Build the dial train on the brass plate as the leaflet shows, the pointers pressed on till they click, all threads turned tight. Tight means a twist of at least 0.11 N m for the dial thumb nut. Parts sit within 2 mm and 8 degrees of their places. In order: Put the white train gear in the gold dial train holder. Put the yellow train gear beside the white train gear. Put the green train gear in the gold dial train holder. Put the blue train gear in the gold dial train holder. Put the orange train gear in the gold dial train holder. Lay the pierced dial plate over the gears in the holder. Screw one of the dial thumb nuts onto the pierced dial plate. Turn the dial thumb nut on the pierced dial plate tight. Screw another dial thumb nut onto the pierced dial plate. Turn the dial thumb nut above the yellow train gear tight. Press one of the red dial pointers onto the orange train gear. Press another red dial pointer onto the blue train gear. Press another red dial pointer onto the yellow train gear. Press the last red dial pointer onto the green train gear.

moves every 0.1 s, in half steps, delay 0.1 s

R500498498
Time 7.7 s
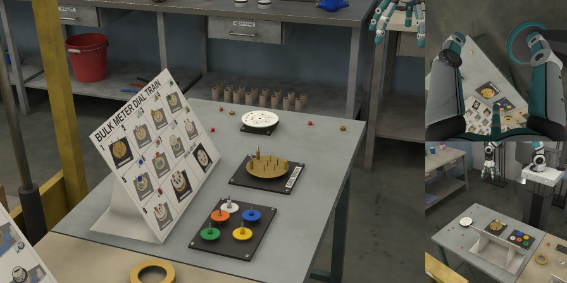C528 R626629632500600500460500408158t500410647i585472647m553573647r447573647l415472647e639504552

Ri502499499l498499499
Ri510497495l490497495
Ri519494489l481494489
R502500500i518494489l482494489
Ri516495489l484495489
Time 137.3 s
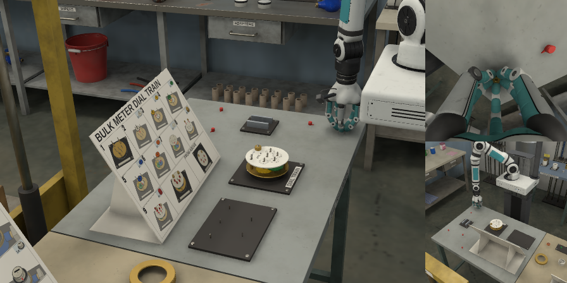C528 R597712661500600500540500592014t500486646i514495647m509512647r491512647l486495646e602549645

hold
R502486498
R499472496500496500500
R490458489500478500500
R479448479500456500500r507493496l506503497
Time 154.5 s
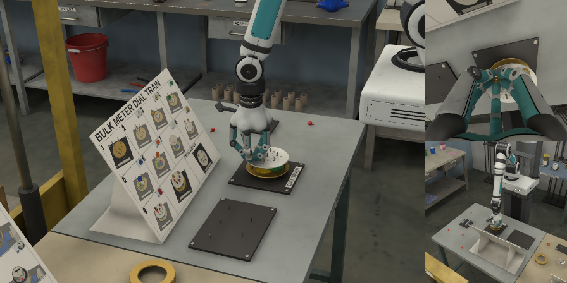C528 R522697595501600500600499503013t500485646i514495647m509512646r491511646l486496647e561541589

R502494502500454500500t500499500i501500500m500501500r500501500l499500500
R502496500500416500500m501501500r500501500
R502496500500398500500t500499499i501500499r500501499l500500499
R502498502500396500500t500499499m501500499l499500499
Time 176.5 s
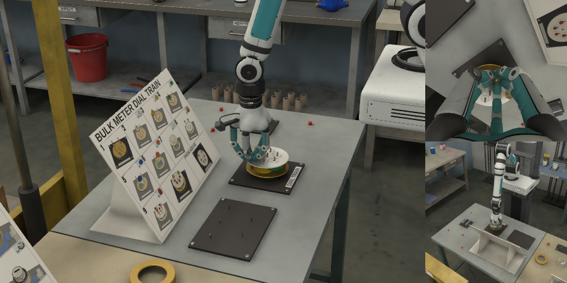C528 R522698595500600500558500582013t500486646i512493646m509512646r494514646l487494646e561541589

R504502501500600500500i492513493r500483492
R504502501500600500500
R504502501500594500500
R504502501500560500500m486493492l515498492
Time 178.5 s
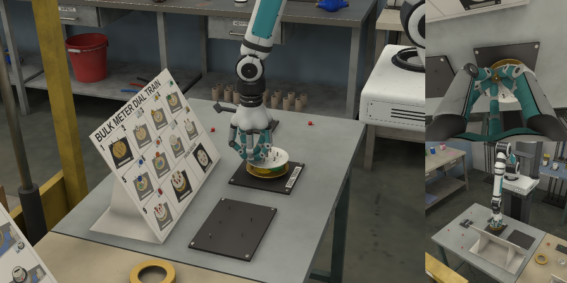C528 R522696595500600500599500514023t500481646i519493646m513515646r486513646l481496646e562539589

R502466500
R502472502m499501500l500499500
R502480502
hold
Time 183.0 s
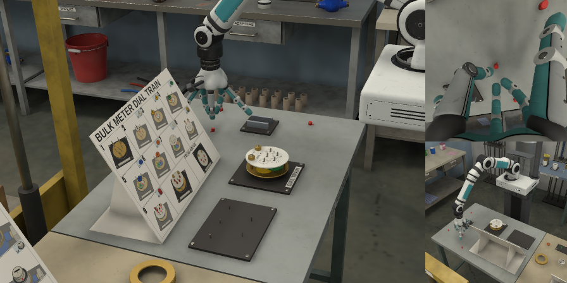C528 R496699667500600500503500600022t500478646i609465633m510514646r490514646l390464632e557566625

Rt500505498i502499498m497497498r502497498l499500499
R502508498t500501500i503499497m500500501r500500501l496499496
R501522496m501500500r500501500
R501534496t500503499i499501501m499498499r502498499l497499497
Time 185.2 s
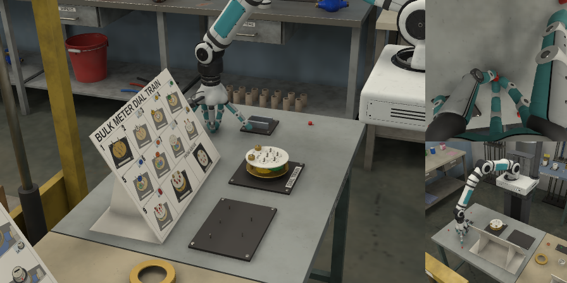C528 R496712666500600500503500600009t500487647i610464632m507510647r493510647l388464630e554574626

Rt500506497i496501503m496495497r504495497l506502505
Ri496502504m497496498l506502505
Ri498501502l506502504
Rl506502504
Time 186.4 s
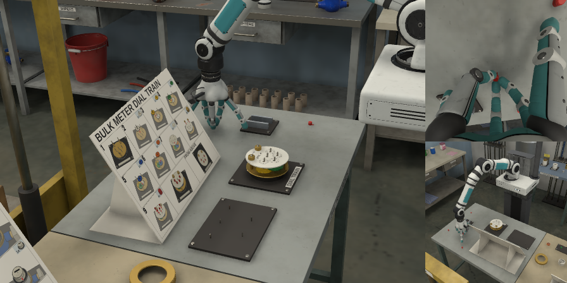C528 R497705665500600500505500600008t500488647i603466638m507509647r493509647l403469640e555569625

R533444452500524500500
R544450434500532500500
R551458425500538500500
R552466419500544500500
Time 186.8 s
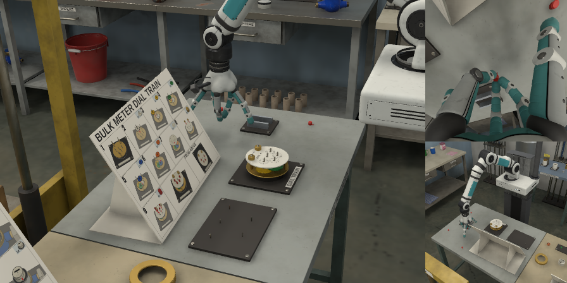C528 R506695652500600501528500596008t500488647i603466638m507509647r493509647l405469642e561553617

R554472417500546500500
R556480416498546498500
R558484416498548498500
R558488416498548500500
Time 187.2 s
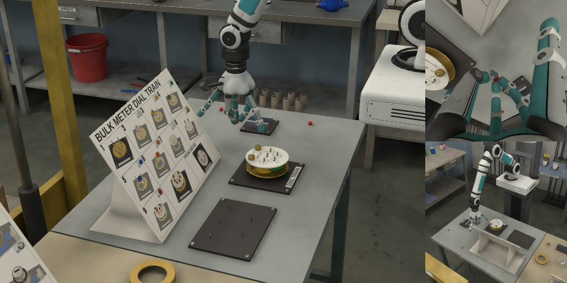C528 R517690633500600500560500580008t500488647i603466638m507509647r493509647l405469642e566542608

R557490414500546500500
R556494416500542498500
R554498419498536498500
R548502430498530500500
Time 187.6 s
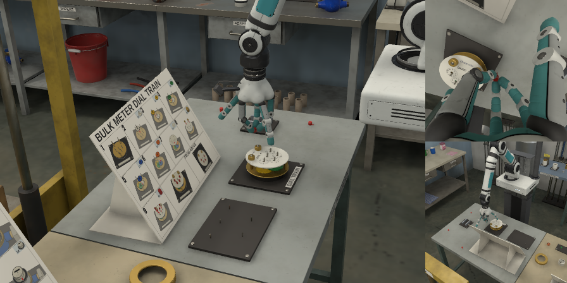C528 R530689613500600500583500555008t500488647i603466638m507509647r493509647l405469642e570535599

R541506441500522500500
R532510457500514500500
R520512473
R512510486498502500500t500506497m498496498
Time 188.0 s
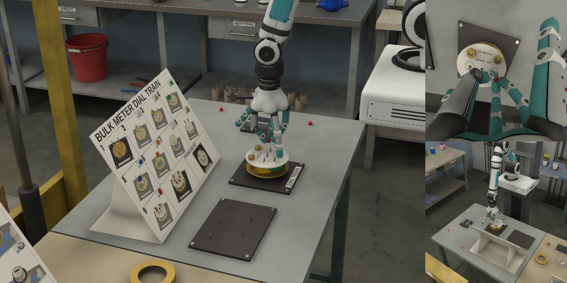C528 R535691605500600501588499548008t500488647i603466638m507509647r493509647l405469642e570533594

hold
hold
hold
hold
R502500502
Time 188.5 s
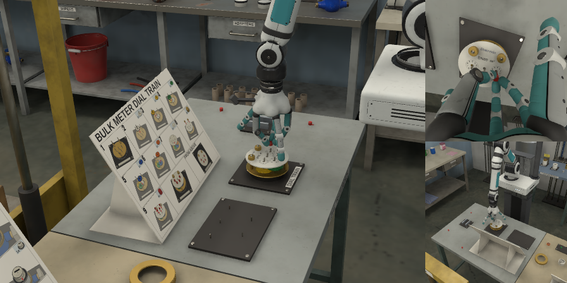C528 R536692604500600500588500548008t500488647i603466638m508509647r493509647l405469642e570534594

R502504502500504500500
R502508502500506500500
R502510502
R502510502m496496497r503496498
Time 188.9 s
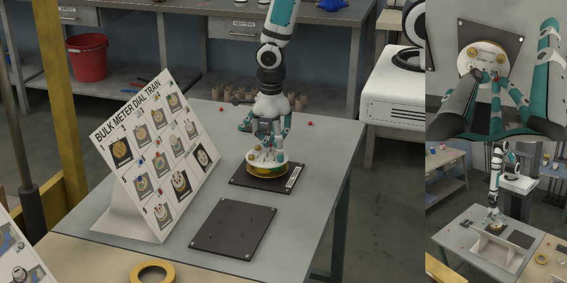C528 R536694604500600500589500545008t500488647i603466638m508509647r493509647l405469642e568535595

R502510502
R502510502
R502506500
hold
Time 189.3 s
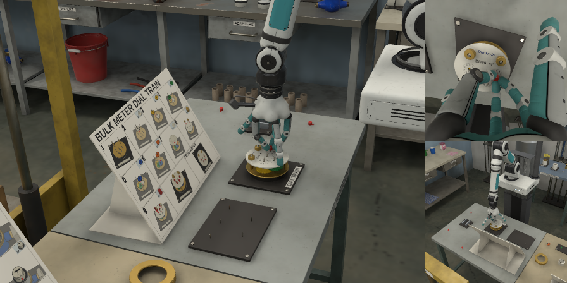C528 R536696604500600500589500545008t500488647i603466638m507510647r493510648l405469642e567537595

hold
R504500501
hold
Rt500511494i501500499m494492495r507492494l498499499
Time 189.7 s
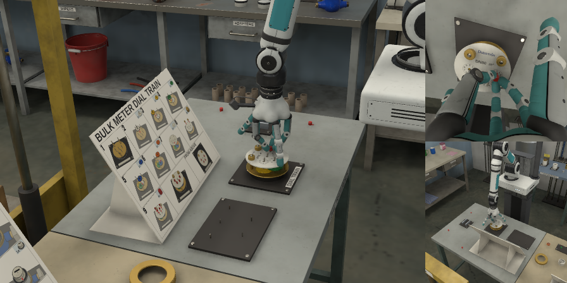C528 R536696604500600500589500545008t500488647i603466638m507509647r493510647l405469642e567537595

Rt500518488m490486490r511486489
Rt500524483i499501501m487482485r514482485l501500501
Ri495502503l504501502
R502500502t500522484i494502504m486481485l506502503
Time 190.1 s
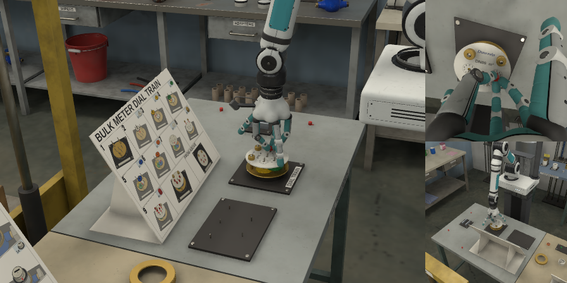C528 R536696604500600500589500545006t500489646i600468639m507509647r494509647l406469643e567537595

R502504502i496501503
R502508502i495501503l503501502
R502510500i497501502m487481485l502501501
R502512500i499500500r512482486
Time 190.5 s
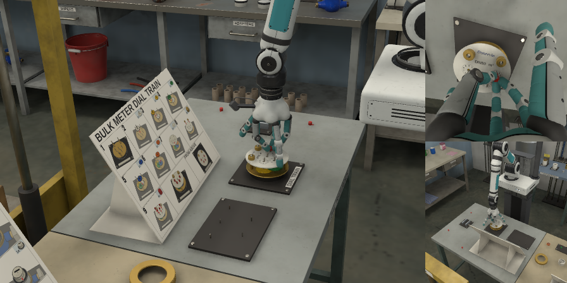C528 R536697604500600500589500545006t500490645i596469643m507509647r494509647l410471645e566537596

R504514501i499500500
hold
Rt500521485i497501502
R502506500i496501502
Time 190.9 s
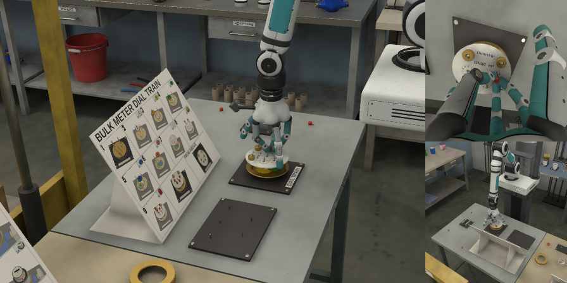C528 R536698604500600500589500545005t500490645i595469643m506509646r495508646l411471645e565538596

R502500502
R502496502
hold
Ri498501500m488480485r511483487
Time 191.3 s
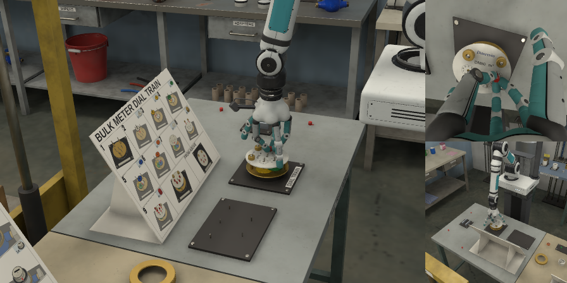C528 R536697604500600500589500545005t500489645i591470644m506509646r495508646l411471645e566537596

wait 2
Rt500513492m493488492r506490493
R502498502t500501499i501499500m499499499r501499499
R502496502t500499500m500501500r500501500
R502496500m500501500
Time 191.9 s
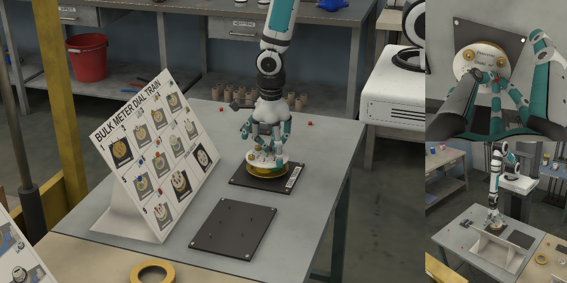C528 R536697605500600500589500545009t500488646i590470644m507511647r493510647l411471645e566537596

R502496500t500500499m500500499r500500499
Rt500500499m500500499r500500499
R504496501t500496499m502503499r498503499
R504494501m503503500r498503500
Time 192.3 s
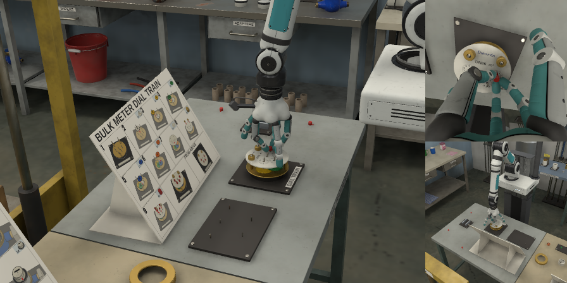C528 R536696604500600500589500545013t500485645i590470645m508512646r492511646l411471645e566537596

Rt500497500i502500499r498503500l498499499
Rt500499501i511497494r498502500l489496494
Ri516495491r498502500l487496492
Rt500499501i515495490l487496492
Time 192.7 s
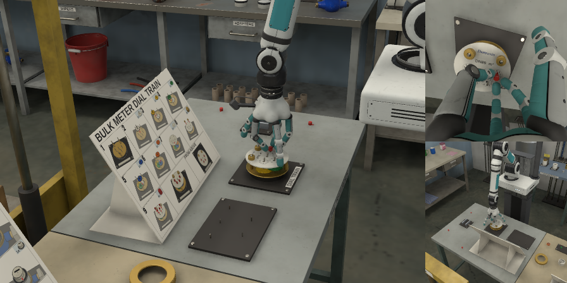C528 R536696604500600500589500545019t500483646i602467638m510514647r490514646l401468639e567537595

R502496502i512497491l488496491
R502486500i508498493l491497493
R503476504l492497494
R499468522500498500500i503499497
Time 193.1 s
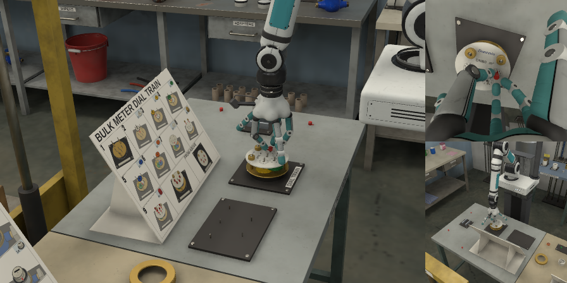C528 R536693605500600500589500546020t500482646i611464630m510514647r490515646l389464631e569535595

R497468545500494500500
R489474571500488500500l499500499
R479482588500484500500
R468490594500480500500
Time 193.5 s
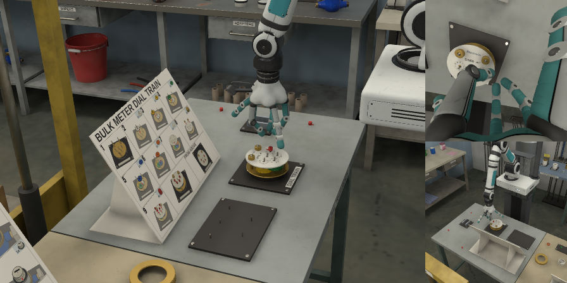C528 R533688618500600500585500552020t500482646i612464629m510514647r490515646l388463629e573533601

R458494594500478500500
R449496591500476500500
R443498586502474500500
R433500579502472500500
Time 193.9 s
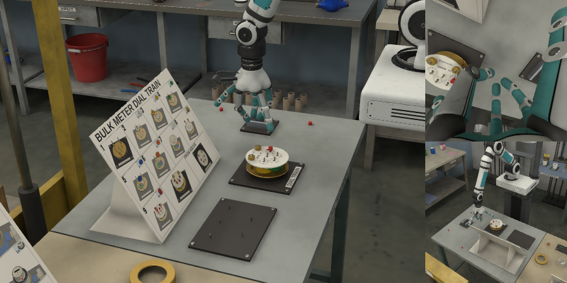C528 R522687638500600500574500567020t500482646i612464629m510514647r490515646l387463629e570539610

R424502573500470502500
R417502562500470502500
R413504554502472500500
R408506545502472500500
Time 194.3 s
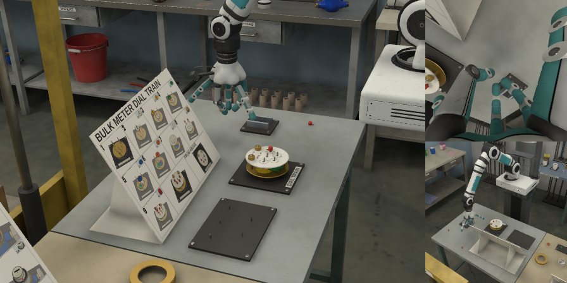C528 R504688652501600500558500582020t500482646i612464629m510514647r490515646l387463629e562550616

R402508536500472502500
R400508524500474502500
R399510514500474502500
R401514503500478502500
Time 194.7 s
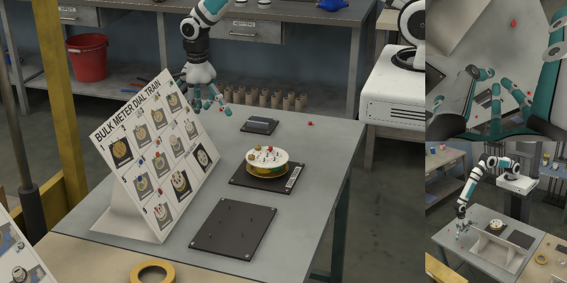C528 R482691658501600500540500592020t500482646i612464629m510514647r490515646l387463629e552566618

R406518496500482502500
R422522490500484502500
R439526487500488502500
R464526491
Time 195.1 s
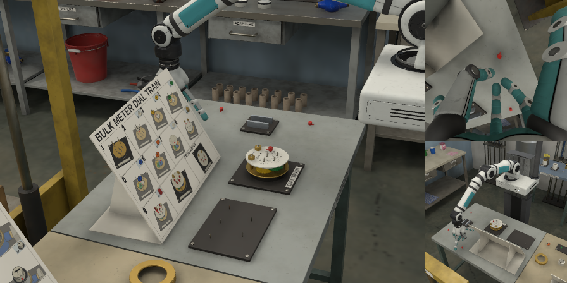C528 R463697656501600500528500596020t500482646i612464629m510514647r490515646l387463629e545585617

R483522497500498502500
R496512499
hold
R502498500
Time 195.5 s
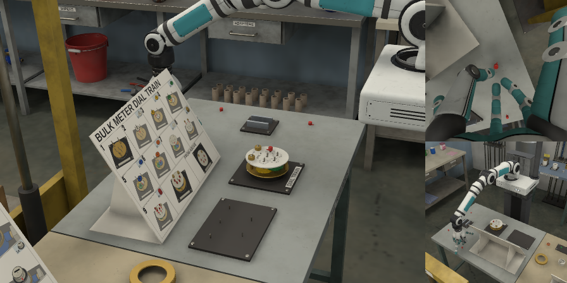C528 R462699656501600500528500596020t500482646i612464629m510514647r490515646l387463629e544590617

hold
hold
R502514498500498502500
R501528496
R504538497500498500500
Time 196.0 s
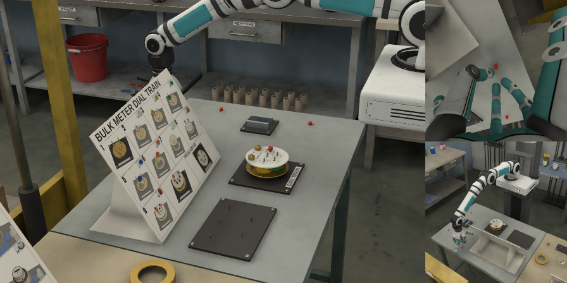C528 R461703655500600500527500596020t500482646i612464629m510514647r490515646l387463629e543592616

R504540499
R504536501
R502526502
R502516500
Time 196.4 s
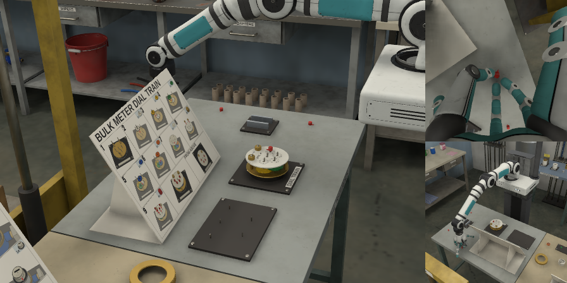C528 R461710655500600500526500596020t500482646i612464629m510514647r490515646l387463629e543599617

R502508500
hold
hold
hold
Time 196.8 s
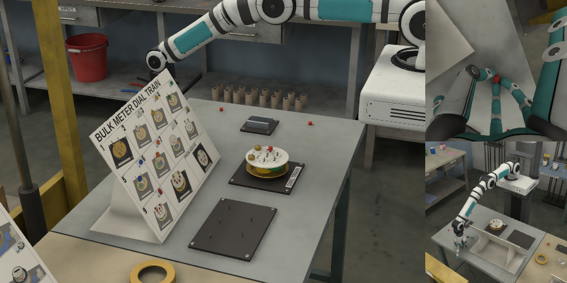C528 R461712655500600500526500597020t500482646i612464629m510514647r490515646l387463629e543600617

Rt500503500m498497500r501498500
Rt500505500m497496500r502497500
Rm497496500r502497500
Rt500505500m497495499r503496500
Rt500505500m497495499
